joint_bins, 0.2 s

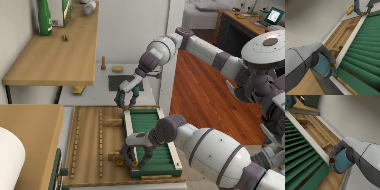R joints 145 57 -103 117 74 -57 45, 743 -170 80, 3 3 -100, 93 37 4, 20, tips 20 37 153, 34 78 155, 9 77 153. L joints 133 66 -88 114 84 -58 17, 739 244 80, 4 -1 -100, -83 56 -4, 18, tips 23 -40 152, 34 -75 154, 9 -80 154. Torso joints 269. Base. Camera 873 1059 825, -14 -87 -48, -99 13 7

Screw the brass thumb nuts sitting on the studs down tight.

128 118 129 135 101 91 199 10 128 127 128 128 129 128 128 129 129 119 125 137 110 175 126 46 6 127 130 128 128 127 129 128 126 129 128 128 128 128
